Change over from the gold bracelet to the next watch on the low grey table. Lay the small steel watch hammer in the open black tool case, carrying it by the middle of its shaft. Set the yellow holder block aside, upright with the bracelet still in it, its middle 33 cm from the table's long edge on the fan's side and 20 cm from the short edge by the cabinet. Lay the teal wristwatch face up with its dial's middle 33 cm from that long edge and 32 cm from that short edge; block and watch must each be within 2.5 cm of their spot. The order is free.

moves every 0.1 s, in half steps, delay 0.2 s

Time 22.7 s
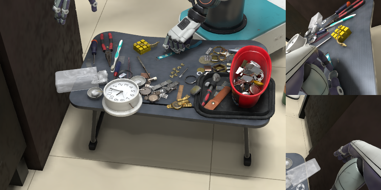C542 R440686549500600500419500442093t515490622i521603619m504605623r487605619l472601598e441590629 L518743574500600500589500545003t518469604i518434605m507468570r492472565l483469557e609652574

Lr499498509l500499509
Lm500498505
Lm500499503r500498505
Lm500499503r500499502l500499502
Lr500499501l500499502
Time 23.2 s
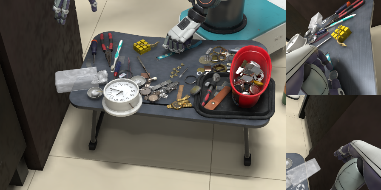C542 R440686549500600500419500442093t515490622i521603619m504605623r487605619l472601598e441590629 L518743574500600500589500545008t518472604i518432605m507465583r491470576l482469567e609652574

L500496500t500498500i500502500m499499502r500500501l500499503
L500482500t500498499i500502499
L499462498t500494497i501507497m500501498r500501498l501500500
L490442489t499498500i500502500m500500501r500500499l500500501
L475432477500504500500t500497499i501504499m500500499r500500498l500501500
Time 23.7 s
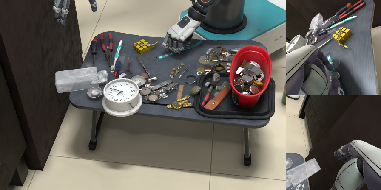C542 R440686549500600500419500442093t515490622i521603619m504605623r487605619l472601598e441590629 L518740574500600500589501545006t518470604i518434605m506464586r491469578l482468570e610651574

L450452456500508500500t500501501i500498501m500499502r500500501l500500502
L430480439500508500500
L421494431502508499500t500502501l500499501e429506433
L420498429502510499500r500500499e425502433
L424504431500510500500e426500444
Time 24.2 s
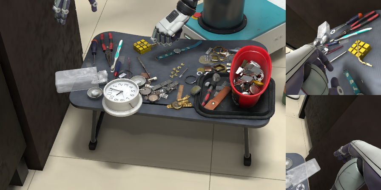C542 R440686549500600500419500442093t515490622i521603619m504605623r487605619l472601598e441590629 L503729561500600500592500540004t518468604i518436605m506464587r492469579l482468570e602651559

L433510440500508500500
L456520460500506500500
L480528483
L495520498
L500506500
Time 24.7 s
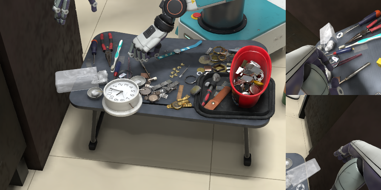C542 R440686549500600500419500442093t515490622i521603619m504605623r487605619l472601598e441590629 L489733548500600500594500534004t518469604i518435605m506464587r492469578l482468570e586651550

hold
hold
L501510502
L501524502
L501530502
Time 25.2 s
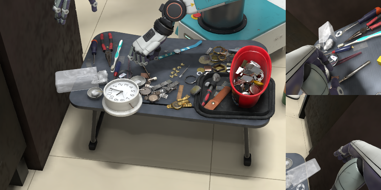C542 R440686549500600500419500442093t515490622i521603619m504605623r487605619l472601598e441590629 L489735548500600500594500534004t518469604i518435605m506464587r492469578l482468570e586651550

L503530501
L502526499
L502520499
L500516500
L500514500
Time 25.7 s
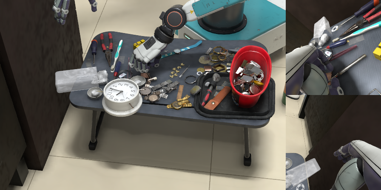C542 R439686549500600500419500442093t515490622i521603619m504605623r487605619l472601598e441590629 L489743548500600500594500534004t518469604i518435605m506464587r492469578l482468570e583653553

L500508500
hold
Li499499501
hold
Lt500498500i500501501
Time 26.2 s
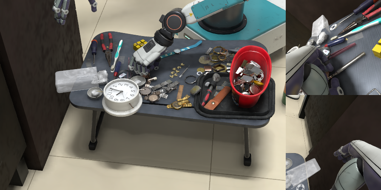C542 R440686549500600500419500442093t515490622i521603619m504605623r487605619l472601598e441590629 L489745548500600500594500534004t518469604i518436604m506464587r492469578l482468570e582653554

R500500500 L501502502t500495500i501504500
R501498497 L503502501
Li500504500
Lt500498500i500504500
Li500504499
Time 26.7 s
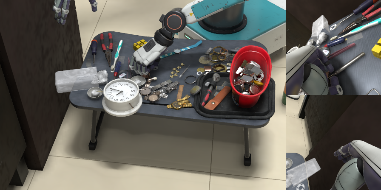C542 R440686549500600500419500442093t515490622i521603619m504605623r487605619l472601598e442590629 L489745548500600500594500534000t518464604i519440604m506464587r492469578l482468570e582653554

Lt500498500i501504499
R499500503 Lt500497500i501504499
Lt500498498i500503498m500500499
L500500500t501490493i502510493m500501496r500501496l501501498
Lt503482487i504516487m500502496l501501496
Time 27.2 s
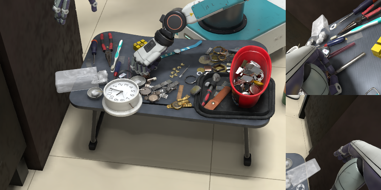C542 R439686549500600500419500442093t515490622i521603619m504605623r487605619l472601598e441590629 L489745548500600500594500534000t518462604i519444603m506464587r492469578l482468570e582653554

Lt503481486i504517486m500502496r500501496l502501496
Lt503480486i504518486m500502496r500501496l502500496
L500494500t503479486i504516488m500502496r500501496l502500496
L500486500m500501496r500501496l501501496
L500474500i504517486m500501496r500501496l501501496
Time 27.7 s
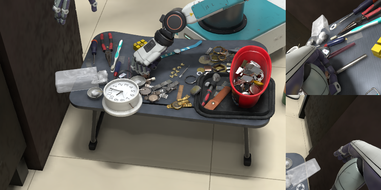C542 R440686549500600500419500442093t515490622i521603619m504605623r487605619l472601598e441590629 L489744548500600500594500534000t517460603i520447602m506466581r492470573l483469564e582653554

L500464500m500501496r500501496l500501496
L500462500m500501496r500501496
L500464500m500501496r500501496l500500498
L500476500m500501496r500500496
hold
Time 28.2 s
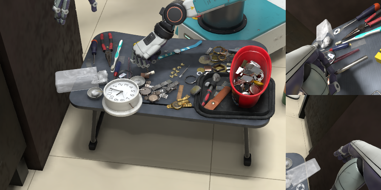C542 R439686549500600500419500442093t515490622i521603619m504605623r487605619l472601598e441590629 L489736548500600500594500534000t517459603i520446602m507468575r492472568l483470558e586652551

Lt504480484m500500497r500500497l500499499
hold
L498498501
hold
L504492498500502500500m500499499r500499498e503492485
R502498499 L513480491499506498500
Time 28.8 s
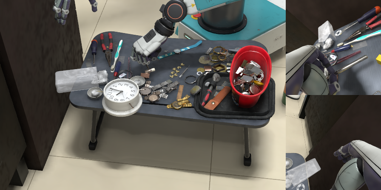C542 R440686549500600500419500442093t515490622i521603619m504605623r487605619l472601598e441590629 L489735548500600500594500534000t517459603i520446602m507468571r492472565l483469556e586652551

L529466478497512495500
R502498499 L549454468495518491500
L562456459494524489500
L569470451494528488500
L572484447494530485500
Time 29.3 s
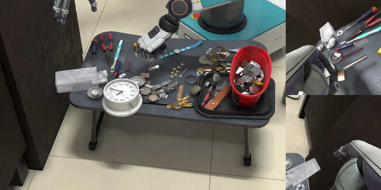C542 R440686549500600500419500442093t515490622i521603619m504605623r487605619l472601598e441590629 L497727543505600497597496524000t517459603i520446602m507467570r492471564l483469556e594642537

L573494446494532485500
L572498447494532485500
L573500449494532485500
L571500450493532486500
L572500447493530486500
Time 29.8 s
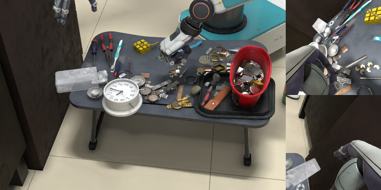C542 R440686549500600500419500442093t515490622i521603619m504605623r487605619l472601598e441590629 L517724528516598488599483495000t517459603i520446602m507467570r492471564l483469556e600625522

L569506451493528486500
R500500500 L566516457495524487500
R502500499 L554528470497518490500
L537538481
L526542493
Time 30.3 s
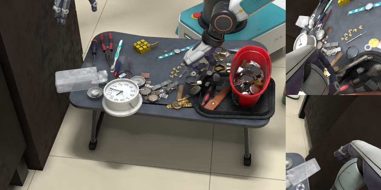C542 R440686549500600500419500442093t515490622i521603619m504605623r487605619l472601598e442590629 L536727515523595477591471472000t517459603i520446602m507467570r492471564l483469556e602615516

L520540499
R498498501 L514534497
L509528500500502500500
L506516499
hold
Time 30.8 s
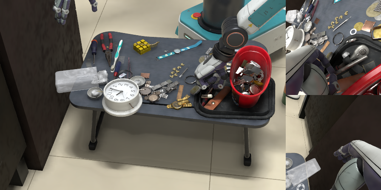C542 R440686549500600500419500442093t515490622i521603619m504605623r487605619l472601598e441590629 L542737513524594477590470470000t517459603i520446602m507467570r492471564l483469556e600620518

L500500500
hold
hold
hold
Lt503489493i502509494
